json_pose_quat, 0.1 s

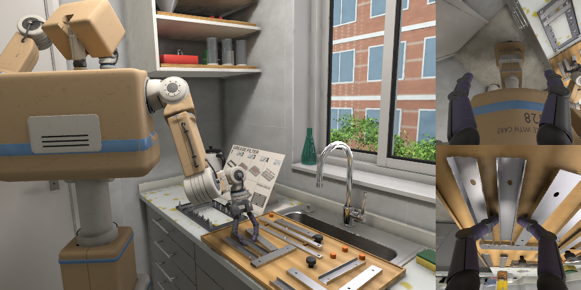R 78 -504 32, -25 -17 -95, 57 -82 0, 32, tips 0 -25 146, 0 23 147. L 284 14 504, 0 0 -100, 0 -100 0, 126, tips 0 75 146, 0 -74 147. Base. Camera -894 -419 552, 99 1 -17, 0 -100 -4
{"right": {"position": [0.078, -0.504, 0.032], "rotation": [0.044, 0.944, 0.293, -0.144], "gripper": 0.032, "thumb": [0.000, -0.025, 0.146], "index": [0.000, 0.023, 0.147]}, "left": {"position": [0.284, 0.014, 0.504], "rotation": [0.001, -1.000, 0.000, 0.001], "gripper": 0.126, "thumb": [0.000, 0.075, 0.146], "index": [0.000, -0.074, 0.147]}, "base": [0.000, 0.000, 0.000]}

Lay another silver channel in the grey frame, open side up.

{"right": {"position": [0.078, -0.504, 0.031], "gripper": 0.012, "thumb": [0.000, -0.019, 0.146], "index": [0.000, 0.016, 0.146]}, "left": {"rotation": [0.000, -1.000, 0.000, 0.000]}}
